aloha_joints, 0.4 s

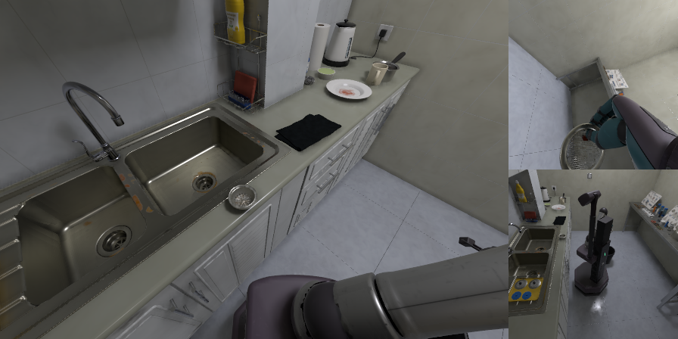R joints 82 46 9 97 40 -36 -63, 150 -643 700, -38 -47 -80, 31 -88 37, 0, tips 13 39 125, 19 49 122, 4 51 122, -10 40 66, -21 39 59. Torso joints 451. Base. Head 2 48. Camera 19 154 1335, 67 2 -74, 4 -100 0
[1.431, 0.808, 0.161, 1.691, 0.706, -0.626, -1.104, 0.00, 0.013, 0.039, 0.125, 0.019, 0.049, 0.122, 0.004, 0.051, 0.122, -0.010, 0.040, 0.066, -0.021, 0.039, 0.059, 0.451, 0.000, 0.000, 0.000, 0.036, 0.839]

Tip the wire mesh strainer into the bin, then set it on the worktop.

[1.444, 0.837, 0.199, 1.654, 0.820, -0.695, -1.010, 0.00, 0.019, 0.056, 0.119, 0.019, 0.040, 0.117, 0.004, 0.047, 0.120, -0.010, 0.040, 0.066, -0.021, 0.039, 0.059, 0.451, 0.000, 0.000, 0.000, 0.035, 0.839]
